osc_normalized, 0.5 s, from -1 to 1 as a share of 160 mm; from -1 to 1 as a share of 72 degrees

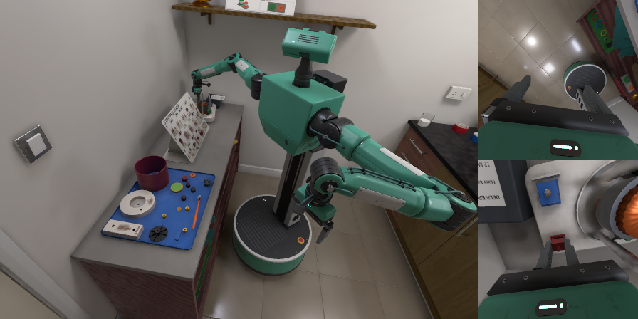R 140 -940 81, -1 1 -100, 52 86 0, 25. L 389 448 314, 0 0 -100, 0 -100 0, 110. Base. Camera 818 675 900, -44 -64 -63, -85 53 7

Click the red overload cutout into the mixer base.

[-0.006, 0.012, -0.053, -0.003, -0.004, 0.000, 1.00, 0.001, 0.003, -0.001, 0.000, 0.000, 0.000, -1.00, 0.000, 0.000, 0.000]
